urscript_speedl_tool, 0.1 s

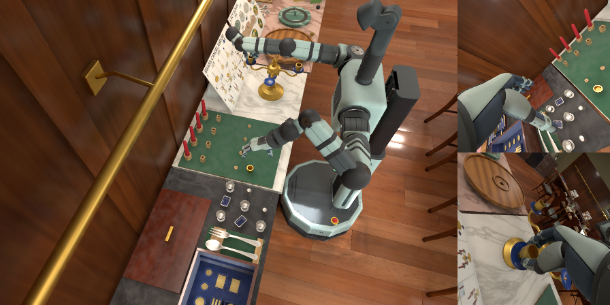R 93 1125 1366, 2 100 0, 97 -2 23, 22, tips 11 21 104, 21 56 105, 5 57 105, -8 36 47. L 89 990 661, 0 100 0, 98 0 -18, 81, tips 13 10 103, 18 -89 104, 3 -89 105, -11 -90 102. Base. Camera 1344, -2 83 56, 100 2 0

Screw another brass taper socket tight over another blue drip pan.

speedl(in_tool([-0.008, 0.010, -0.001, 0.02, 0.02, 0.22]), a=5) # right
rq_move(231) # right
set_thumb([0.000, 0.000, 0.000]) # right
set_index([0.000, 0.000, 0.000]) # right
set_middle([0.000, 0.000, 0.000]) # right
set_ring([0.000, 0.000, 0.000]) # right
speedl(in_tool([0.000, 0.000, 0.000, 0.00, 0.00, 0.00]), a=5) # left
rq_move(0) # left
set_thumb([0.000, 0.000, 0.000]) # left
set_index([0.000, 0.000, 0.000]) # left
set_middle([0.000, 0.000, 0.000]) # left
set_ring([0.000, 0.000, 0.000]) # left
set_base([0.000, 0.001, 0.01])
